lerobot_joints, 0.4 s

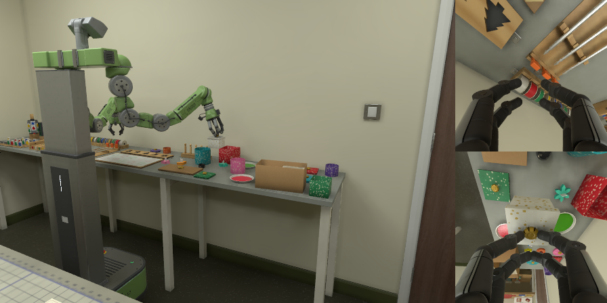R joints 38 11 55 62 108 143 70, 469 -572 235, 5 -37 -93, 99 13 0, 19, tips 18 -17 146, 18 18 146, -18 5 141, -18 -5 141. L joints 17 17 27 77 126 126 68, 609 405 144, 27 26 -93, -69 73 0, 30, tips 18 23 147, 18 -23 146, -18 -23 146, -18 23 146. Torso joints 747. Base. Camera -1139 -1438 544, 87 44 -22, 45 -89 0
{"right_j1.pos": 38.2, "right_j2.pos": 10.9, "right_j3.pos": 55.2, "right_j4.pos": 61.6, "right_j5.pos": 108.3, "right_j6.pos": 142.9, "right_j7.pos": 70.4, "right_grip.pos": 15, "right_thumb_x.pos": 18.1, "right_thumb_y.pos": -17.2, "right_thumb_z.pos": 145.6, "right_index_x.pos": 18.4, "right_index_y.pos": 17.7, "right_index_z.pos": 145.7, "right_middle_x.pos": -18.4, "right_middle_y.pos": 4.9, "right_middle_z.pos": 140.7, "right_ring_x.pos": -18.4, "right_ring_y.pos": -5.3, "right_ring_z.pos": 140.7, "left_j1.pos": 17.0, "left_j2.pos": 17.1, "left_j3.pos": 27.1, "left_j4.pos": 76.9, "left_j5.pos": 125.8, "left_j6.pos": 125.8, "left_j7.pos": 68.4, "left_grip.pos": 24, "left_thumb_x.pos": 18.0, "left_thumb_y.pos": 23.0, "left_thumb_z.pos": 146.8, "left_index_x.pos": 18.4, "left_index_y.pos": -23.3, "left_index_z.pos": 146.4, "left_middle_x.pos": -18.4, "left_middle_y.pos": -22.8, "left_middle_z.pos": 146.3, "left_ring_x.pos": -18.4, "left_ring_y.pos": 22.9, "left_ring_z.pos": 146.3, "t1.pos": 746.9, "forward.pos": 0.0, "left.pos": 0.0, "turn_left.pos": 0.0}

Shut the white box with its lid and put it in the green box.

{"right_j1.pos": 37.5, "right_j2.pos": 11.7, "right_j3.pos": 54.4, "right_j4.pos": 61.0, "right_j5.pos": 108.1, "right_j6.pos": 142.6, "right_j7.pos": 71.2, "right_grip.pos": 3, "right_thumb_x.pos": 18.9, "right_thumb_y.pos": 7.1, "right_thumb_z.pos": 134.2, "right_index_x.pos": 19.4, "right_index_y.pos": -17.3, "right_index_z.pos": 126.7, "right_middle_x.pos": -18.4, "right_middle_y.pos": -13.9, "right_middle_z.pos": 128.8, "right_ring_x.pos": -18.4, "right_ring_y.pos": 13.7, "right_ring_z.pos": 129.7, "left_j1.pos": 17.1, "left_j2.pos": 18.4, "left_j3.pos": 26.0, "left_j4.pos": 75.5, "left_j5.pos": 126.6, "left_j6.pos": 124.5, "left_j7.pos": 69.4, "left_grip.pos": 24, "left_thumb_x.pos": 18.0, "left_thumb_y.pos": 23.0, "left_thumb_z.pos": 146.8, "left_index_x.pos": 18.4, "left_index_y.pos": -23.4, "left_index_z.pos": 146.3, "left_middle_x.pos": -18.4, "left_middle_y.pos": -23.1, "left_middle_z.pos": 146.3, "left_ring_x.pos": -18.4, "left_ring_y.pos": 23.2, "left_ring_z.pos": 146.4, "t1.pos": 747.0, "forward.pos": -17.9, "left.pos": -15.9, "turn_left.pos": -0.1}
